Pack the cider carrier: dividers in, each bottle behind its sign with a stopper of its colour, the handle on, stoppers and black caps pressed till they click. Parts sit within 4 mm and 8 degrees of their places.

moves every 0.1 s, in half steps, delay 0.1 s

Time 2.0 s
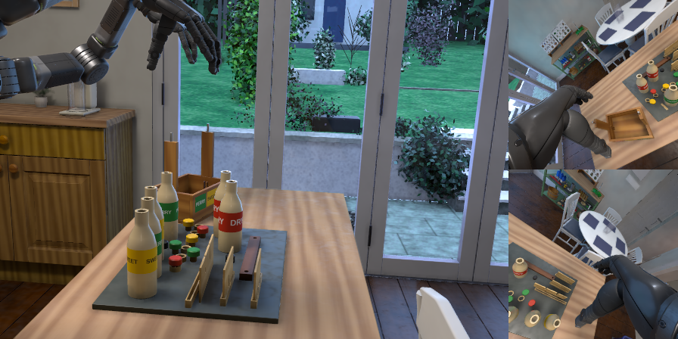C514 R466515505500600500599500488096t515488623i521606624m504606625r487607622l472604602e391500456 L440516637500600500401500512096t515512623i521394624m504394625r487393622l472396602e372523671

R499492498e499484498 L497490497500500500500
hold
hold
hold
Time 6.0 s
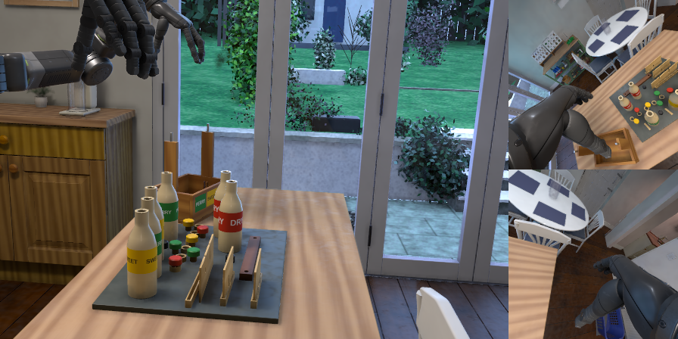C514 R456511419500600499585500448096t515488623i521606624m504606625r487607622l472604602e369499404 L449515603500600499402500520096t515512623i521394624m504394625r487393622l472396602e383521641

hold
hold
hold
hold
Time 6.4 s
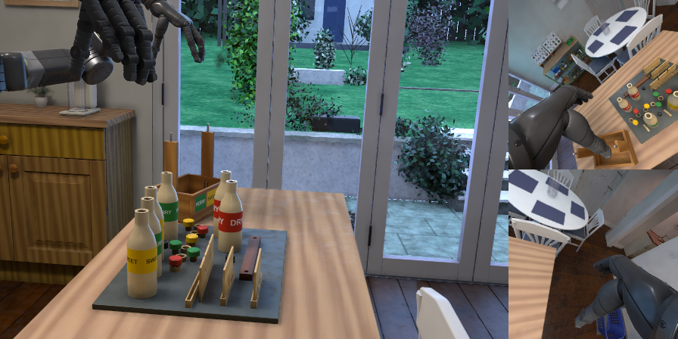C514 R456513416500600500585500447096t515488623i521606624m504606625r487607622l472604602e368499404 L449514599500600500402500520096t515512623i521394624m504394625r487393622l472396602e384521640

hold
E504502
E524509
E552519
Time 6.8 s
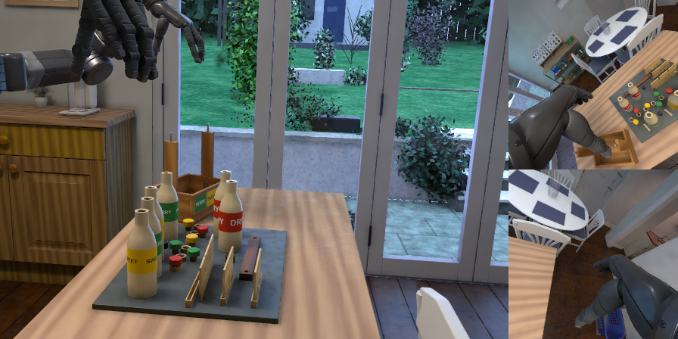C514 R456512417500600500585500447096t515488623i521606624m504606625r487607622l472604602e369499404 L449514600500600500402500520096t515512623i521394624m504394625r487393622l472396602e383521641

E575528
E579530
E560523
hold
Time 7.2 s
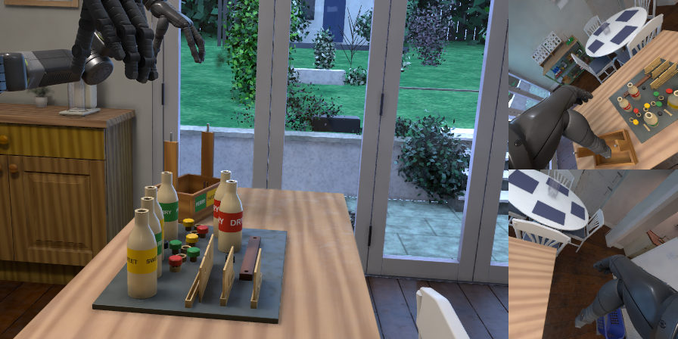C514 R456512417500600500585500447096t515488623i521606624m504606625r487607622l472604602e369499404 L449514600500600500402500520096t515512623i521394624m504394625r487393622l472396602e384521641

hold
hold
hold
hold
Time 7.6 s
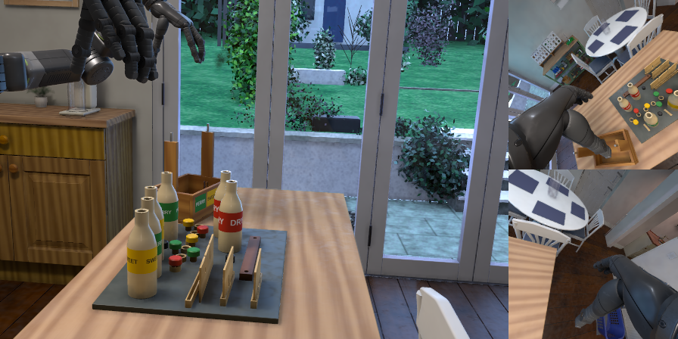C514 R456512417500600500585500447096t515488623i521606624m504606625r487607622l472604602e369499404 L449514600500600500402500520096t515512623i521394624m504394625r487393622l472396602e384521641

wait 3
Li501500500r500513502l500503502
Li502500500m501500500r500546492l502524507
Lm502500500r502562468l506556494
Li502500500r503551450l507562465
Lr502523453l505539452
